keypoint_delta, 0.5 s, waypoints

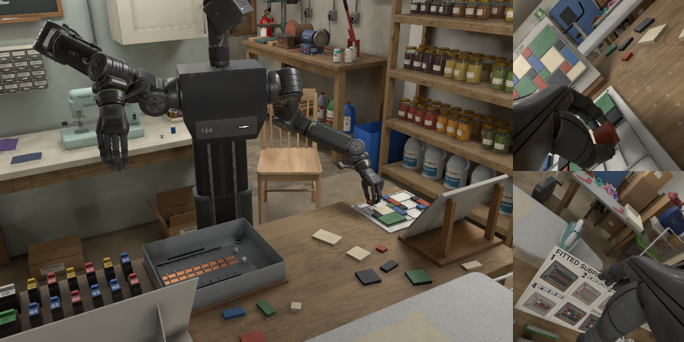R -308 376 945, 0 100 0, 22 0 -98, 81, tips 13 -10 103, 18 89 104, 3 90 105, -11 90 102, -24 88 86. L 396 787 1480, 8 98 -21, -39 22 89, 22, tips 12 -22 104, 20 -57 105, 5 -57 105, -9 -35 47, -18 -35 43. Base. Camera 837, -1 41 91, 100 3 0

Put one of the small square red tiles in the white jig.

R500500500500500500500500500 L509509519509495485500502513t501487497i499506499m499507498r500500500l500500500 B500500500
